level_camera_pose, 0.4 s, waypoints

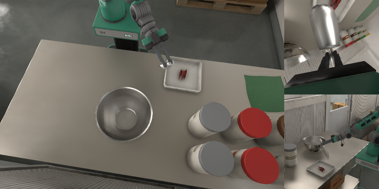R 123 626 415, 48 39 -78, 87 -30 38, 18. Camera 836, 1 92 38, 100 -1 0
R531656354548539422587470538018

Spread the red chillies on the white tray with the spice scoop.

R559657363554530421584477549001
